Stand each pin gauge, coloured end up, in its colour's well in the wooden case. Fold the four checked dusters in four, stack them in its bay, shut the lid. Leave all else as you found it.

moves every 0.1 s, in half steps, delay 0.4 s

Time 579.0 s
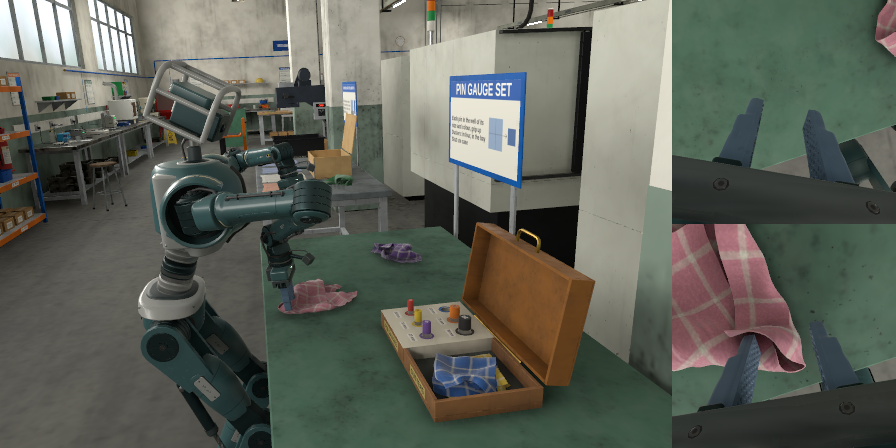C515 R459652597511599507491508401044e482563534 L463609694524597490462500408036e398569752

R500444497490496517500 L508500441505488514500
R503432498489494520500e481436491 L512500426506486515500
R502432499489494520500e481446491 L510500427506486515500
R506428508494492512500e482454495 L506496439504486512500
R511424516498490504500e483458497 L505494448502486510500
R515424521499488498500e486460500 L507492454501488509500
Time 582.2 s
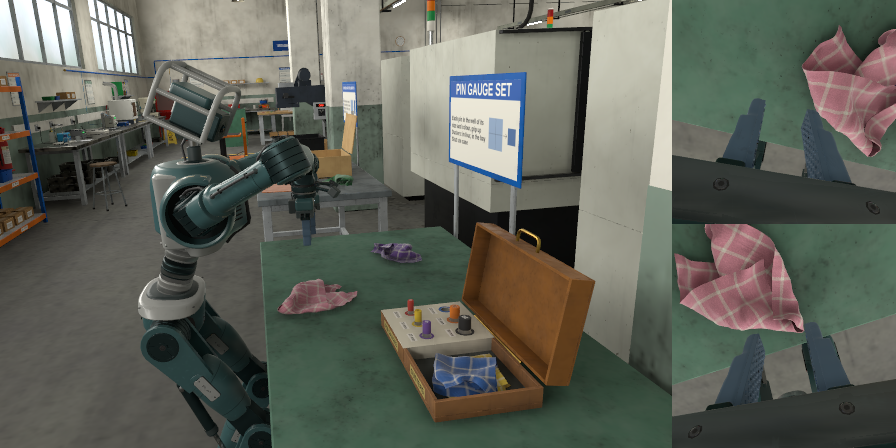C515 R477608598500600500498500400036e470540525 L475618653500600500531500405033e452557725

R532506475500512500500 L528540481500462497500
R532506475500512500500 L526540482499464498500
R532506475500512500500 L526540482500464500500e518514477
R530506477500512500500 L526538482500466500500e519512472
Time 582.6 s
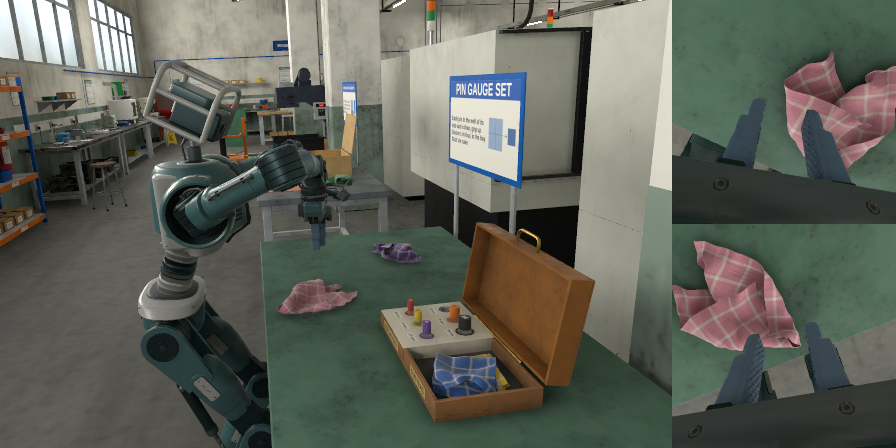C515 R484609592500600500489500401036e469543520 L481627648500600500555500417033e457561720

R520502483 L516522489499478498500
L505508497
hold
hold
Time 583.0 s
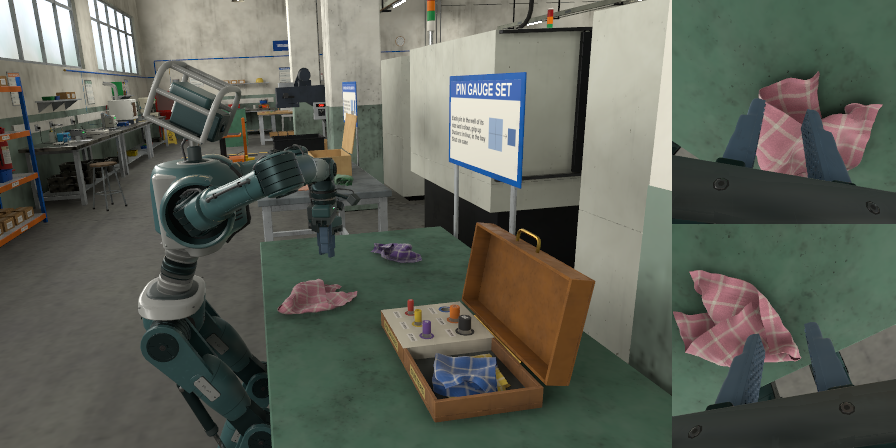C515 R489610587500600500482500402036e467545517 L486634645500600500573500431033e461564714

hold
hold
hold
R500500503
